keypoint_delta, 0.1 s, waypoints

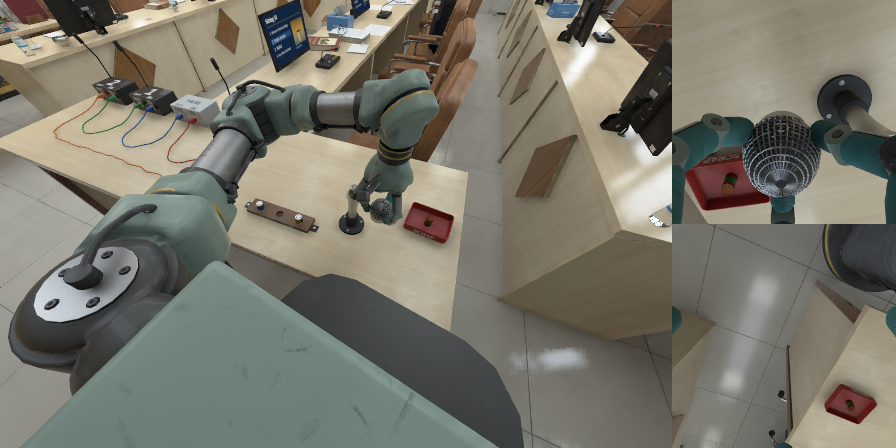R 479 210 51, 0 100 0, -86 0 52, 142, tips 0 -82 147, 71 41 147, -71 41 147. L 103 404 337, 0 100 0, -99 0 16, 44, tips 0 28 146, 27 -15 146, -26 -16 146. Base. Head 31 54. Camera 568, 0 81 59, 100 0 0

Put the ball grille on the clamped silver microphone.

R500500500501500500501501500 L469448543511499496485500503t500478491i470516485m527518485 B500500500 E499500
